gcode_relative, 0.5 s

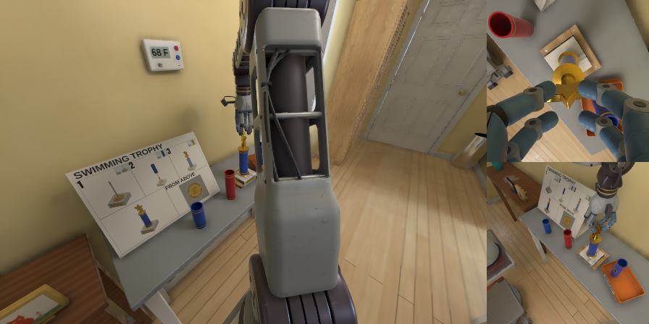R 750 -374 270, -1 0 -100, 84 -55 -1, 21, tips 18 -19 146, 18 18 147, -18 19 146, -18 -19 147. Camera 292 124 544, 57 -62 -55, -74 -68 0

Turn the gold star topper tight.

G91 G1 X0.0 Y-0.1 Z0.0 A0.1 B-0.4 C64.5 S21.3
